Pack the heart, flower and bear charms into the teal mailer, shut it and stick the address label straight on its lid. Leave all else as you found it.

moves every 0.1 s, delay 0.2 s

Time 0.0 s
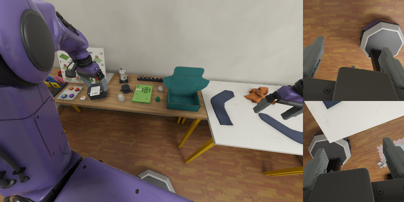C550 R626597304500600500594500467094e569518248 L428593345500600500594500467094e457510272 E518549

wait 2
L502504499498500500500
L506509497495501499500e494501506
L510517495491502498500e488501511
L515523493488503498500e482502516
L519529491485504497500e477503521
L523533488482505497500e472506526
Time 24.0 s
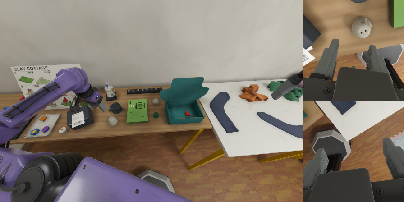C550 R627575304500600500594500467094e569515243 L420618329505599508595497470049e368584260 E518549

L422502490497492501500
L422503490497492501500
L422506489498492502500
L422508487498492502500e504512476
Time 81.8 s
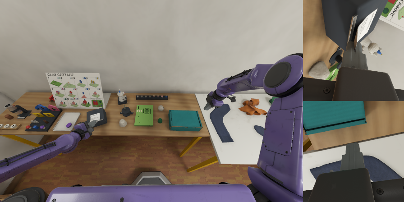C550 R593648347490599504505496600000e577537287 L398657334512552585479418553000e362579227 E499550

L526449508500502500500
L546462509500504500500
L561478511500505500500
L570491512500506500500
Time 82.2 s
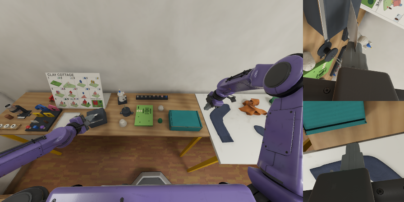C550 R594648347490599504505496600000e577537287 L403644336513552584479418554000e362574225 E499550

L574497513500506500500
L575499513500506500500
L576499513500506500500
L576499513500506500500e515535557
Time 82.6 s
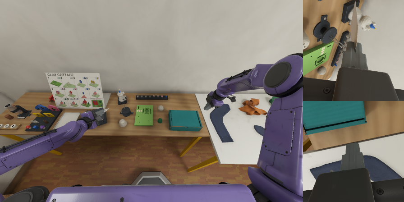C550 R593648347490599504505496600000e577537287 L424640340518552583483418555000e362582238 E499550

L576499513500506500500
L576499512500506500500
L576499511500505500500
L577500509501505500500e537530556
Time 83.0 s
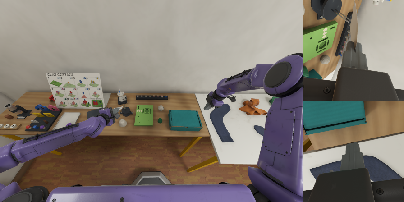C550 R593648347490599504505496600000e577537287 L451640344524552582487418556000e368592257 E499550

L577501507501506500500e543528553
L577502504500506500500e547526549
L577502501500506499500
L577503498500506500500
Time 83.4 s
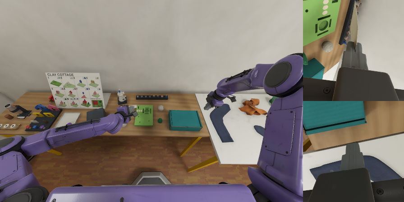C550 R593648347490599504505496600000e577537287 L472640347528552581490418556000e381601274 E499550

L577504495500506500500
L576505493500506500500e558516533
L576505491500506500500e559516528
L576505489500506500500e561515523
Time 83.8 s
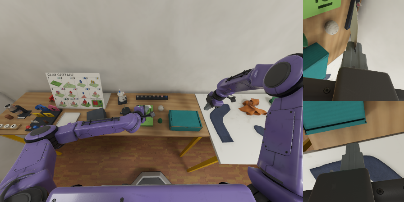C550 R593648347490599504505496600000e577537287 L499642346533552578494418557000e399607287 E499550

L576505488500506499500e563512519
L576505488500506499500e564509515
L576506489500506500500e565508510
L576506489500506500500e566507506
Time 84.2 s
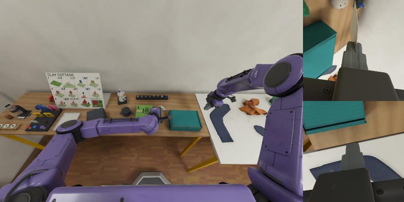C550 R593648347490599504505496600000e577537287 L520643343538552577497418557000e418611293 E499550

L576506489500506500500e566506501
L575506488500506500500e566504496
L571505489500506500500e563502492
L552504491
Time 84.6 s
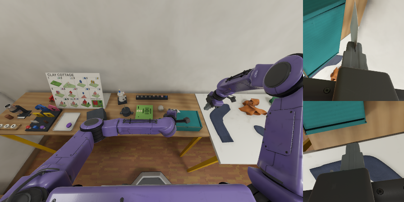C550 R593648347490599504505496600000e577537287 L547645339543552574501418557000e440613294 E499550

R500500500 L530502495
hold
L502500500500501499500
hold
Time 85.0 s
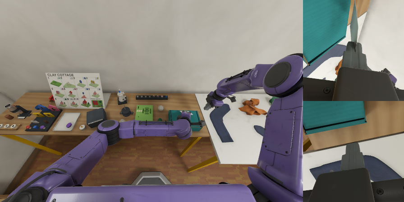C550 R593649347489599504505496600000e577537287 L559647337545552572503418557000e451613292 E499550

hold
hold
L500509500
R496500500 L500517499
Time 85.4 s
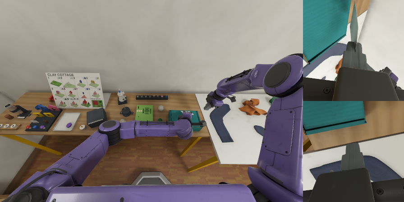C550 R593648347490599504505496600000e577537287 L560647336546552572503418557000e451613292 E499550

R477502500 L499523497
R455505501 L499524495
R437507501 L499521494
R429510501 L499519493
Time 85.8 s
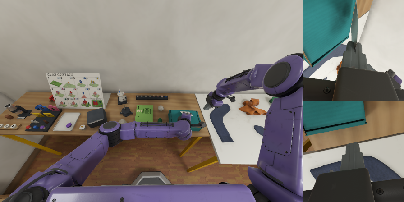C550 R590649347489599504505496600000e574536288 L560651336546552572503418557000e451615290 E499550

R429517500 L499517494
R436526500e463512511 L500515494
R455532500 L500514495
R475533500 L500513496
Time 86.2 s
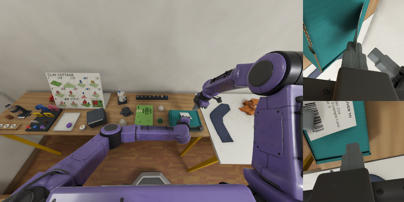C550 R569653348490599504505496600000e563537290 L560657334546552572503418557000e452617289 E499550

R490529500 L500510498
R497523500
R499518500
R500513500 L500500499500500500514
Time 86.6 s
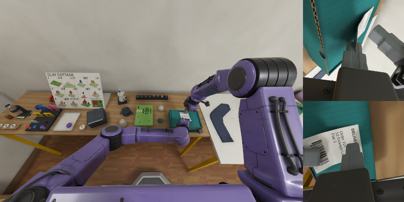C550 R560662348490599504505497600000e560543294 L560661333546552572503418557000e452619288 E499550

hold
R500506499
hold
hold
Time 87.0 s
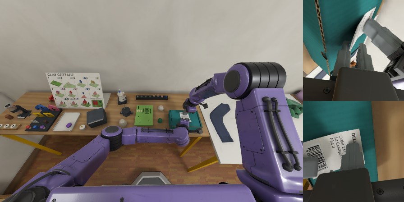C550 R560665349490599505506496600000e560545295 L560661333546552572503418557014e452619288 E499550

L500499496
L499497490e498503499
L499495481e497503499
L497493474e495502500
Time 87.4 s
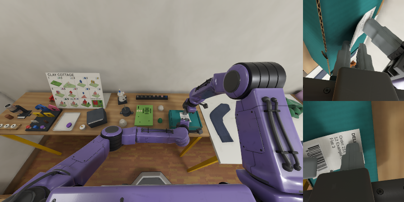C550 R560665349490599505505496600000e560545295 L560661332546552572503418557014e452619288 E499550

L485488471e484499504
R500504499 L471483472e471496508
R500498499 L459479475e460494511
R500492497 L454478476e456492511
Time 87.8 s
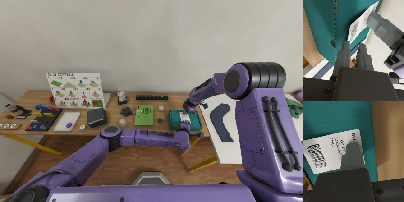C550 R560665349490599505505496600000e560545295 L557658324546552572503418557014e447619289 E499550

R500489488 L452477476e456490509
R499489480 L454477476e459488507
R499497478 L465483482e470491504
R499506482
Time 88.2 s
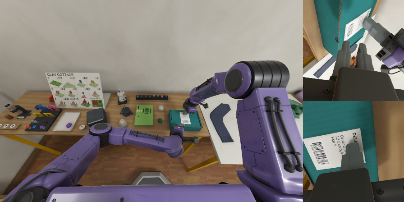C550 R560663345490599504505496600000e560541293 L541650315546552572503418557014e434616292 E499550

R500512490 L491496497
R501514496 L498499500
R501511499
R500505499
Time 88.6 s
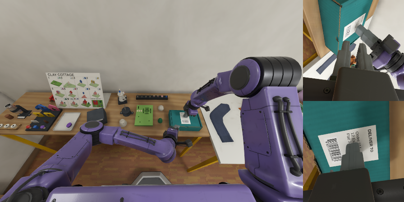C550 R560665342490599504505496600000e561541293 L536648313546552572503418557014e430615293 E499550

R500498498
R500492495
R499489487
R499490478
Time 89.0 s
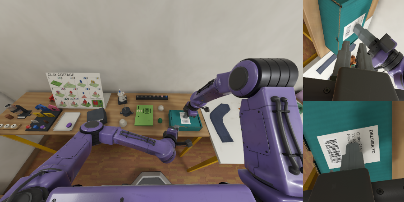C550 R560666341490599505505496600000e561541293 L536648313546552572503418557014e430615293 E499550

R498497476
R499506481
R500512489
R500514495
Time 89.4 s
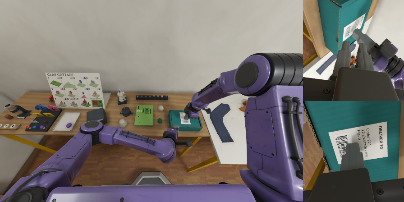C550 R560663336490599505505496600000e562537290 L536648313546552572503418557014e430615293 E499550

R500510499
hold
hold
hold
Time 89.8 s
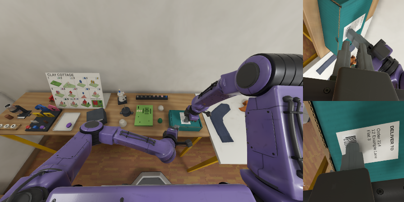C550 R560666334490599505505496600000e562538291 L536648313546552572503418557014e430615293 E499550

hold
hold
hold
hold
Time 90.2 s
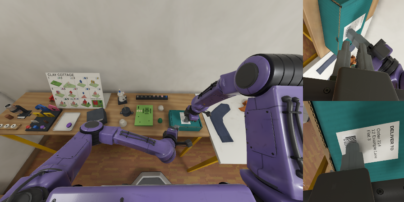C550 R560666334490599505505496600000e562538291 L536648313546552572503418557014e430615293 E499550

L500501502
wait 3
R501485499e497489493 L497494497500500500540
R504466498499499501540e496475482 L493488494500500500540
R516452495500500500540e503466474 L490482490500500500540
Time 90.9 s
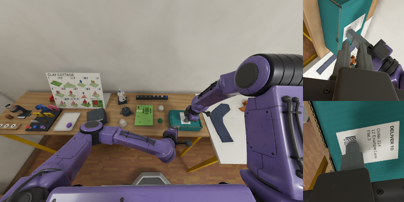C550 R560665333490599504505496600000e561538291 L536647313546552572503418557038e429615293 E499550

R528450489500500500540e512465470 L488480488500500500540
R541456485500500500540e520470470 L488480487500500500540
R549462483500500500540 L488481488
R553467483499500500518 L488481489
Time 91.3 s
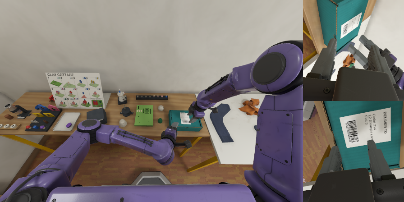C550 R569649331490599505505496600086e564527282 L532641310546552572503418557054e427612294 E499550

R551470483 L489481490
R537478486 L491486492
hold
R508495496500500500500
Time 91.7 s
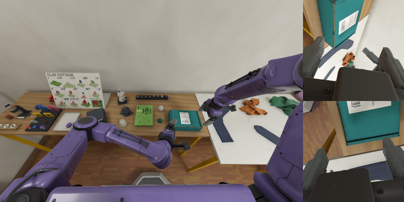C550 R582641326490599504505496600094e571521273 L529636307546552572503418557094e424609295 E499550

hold
hold
hold
hold
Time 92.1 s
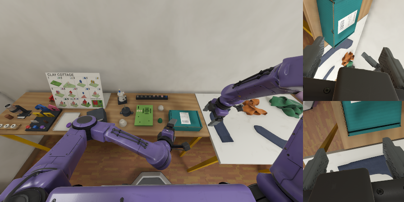C550 R584640325489599504505496600094e573520272 L528635306546552572503418557094e424608295 E499550

hold
hold
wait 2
L500500499
hold
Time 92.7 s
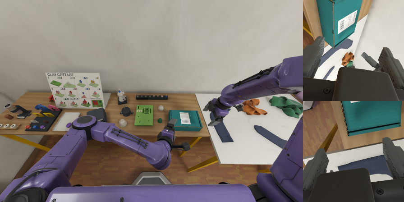C550 R584640325490599504505496600094e573520272 L528635306546552572503418557094e424608296 E499550

hold
hold
hold
hold
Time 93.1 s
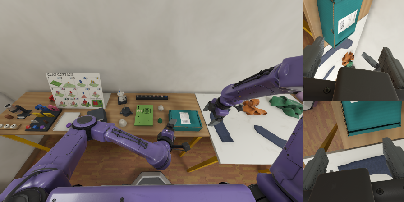C550 R584640325490599504505496600094e573520272 L528635306546552572503418557094e424608296 E499550

hold
hold
hold
hold
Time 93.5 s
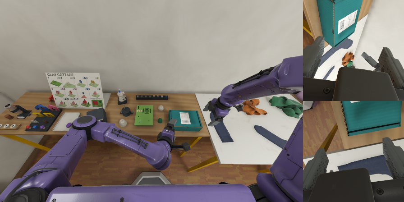C550 R584640325490599504505496600094e573520272 L528635306546552572503418557094e424608296 E499550

hold
hold
hold
hold
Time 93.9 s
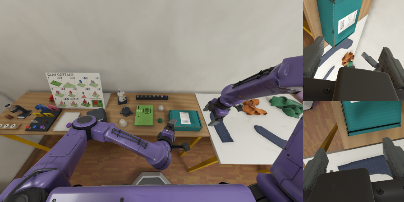C550 R584640325490599504505496600094e573520272 L528635306546552572503418557094e424608296 E499550

done
